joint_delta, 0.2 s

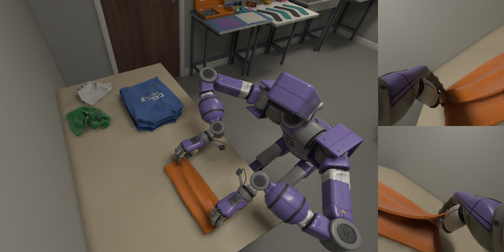R joints 146 49 -118 128 -164 74 -76, 608 -148 847, 54 -2 -84, 84 -4 54, 0, tips 17 45 122, 21 58 125, 4 56 124, -13 53 122. L joints 114 50 -76 123 25 -82 77, 613 149 846, 41 4 -91, -91 -8 -41, 2, tips 16 -42 123, 21 -59 126, 4 -60 126, -13 -53 122. Torso joints 225. Base. Camera 868 369 1697, -34 -59 -73, -88 48 2

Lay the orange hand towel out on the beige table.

R499500501500501502499500t500513494i499489496m501497498r500500500 L501499501497507499497498t501484493i499513495m501508496r500501500 B500500500
